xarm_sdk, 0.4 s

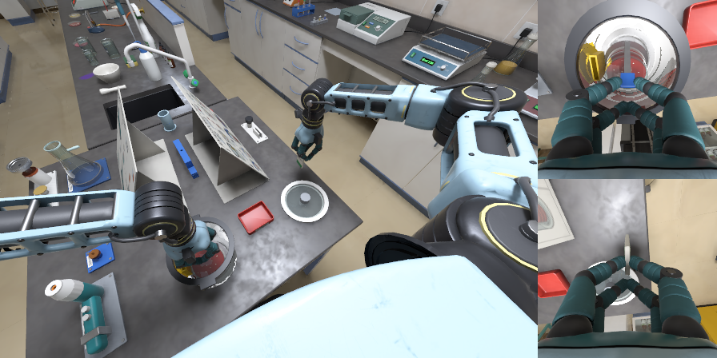R 488 -361 1022, 0 0 -100, -5 -100 0, 0, tips 19 -8 130, 19 8 130, -19 5 130, -19 -5 130. L 315 51 1046, -1 0 -100, -6 -100 0, 13, tips 18 15 131, 19 -14 130, -19 -4 126, -19 5 126. Base. Camera 119 -34 1543, 52 -26 -82, -45 -89 0
right.set_servo_cartesian([488.2, -360.8, 1021.6, 179.9, 0.0, -2.7])
right.set_gripper_position(0)
right.move_thumb(18.6, -7.6, 130.1)
right.move_index(18.6, 8.1, 130.2)
right.move_middle(-18.6, 4.6, 130.0)
right.move_ring(-18.6, -4.6, 130.0)
left.set_servo_cartesian([314.7, 50.8, 1046.4, -179.9, 0.3, -3.5])
left.set_gripper_position(97)
left.move_thumb(18.1, 14.9, 130.7)
left.move_index(18.6, -14.2, 130.0)
left.move_middle(-18.6, -4.5, 126.4)
left.move_ring(-18.6, 5.2, 126.1)
base.move(0.0, 0.0, 0.0)

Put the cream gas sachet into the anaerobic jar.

right.set_servo_cartesian([488.1, -361.0, 1021.6, 179.9, -0.1, -2.7])
right.move_thumb(18.6, 17.6, 114.1)
right.move_index(18.6, -30.7, 99.3)
right.move_middle(-18.6, -30.3, 101.2)
right.move_ring(-18.6, 30.3, 101.2)
left.set_servo_cartesian([347.8, 48.9, 1025.5, -179.8, 0.1, -3.5])
left.set_gripper_position(2)
left.move_thumb(17.8, -12.1, 115.8)
left.move_index(19.6, 24.8, 102.0)
left.move_middle(-18.6, 22.4, 106.4)
left.move_ring(-18.6, -21.6, 107.1)
base.move(-0.1, 0.0, 0.0)
